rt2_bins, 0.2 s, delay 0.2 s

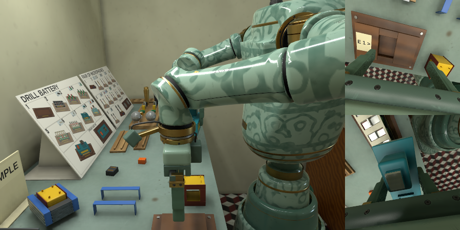R 338 -10 920, 0 0 -100, -98 18 0, 58. L 379 400 901, 0 0 -100, 0 -100 0, 110. Base. Camera 366 833 1198, 4 -96 -29, -100 -4 -3

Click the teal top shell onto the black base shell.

0 127 126 128 127 129 137 143 128 128 128 128 128 128 0 128 128 128
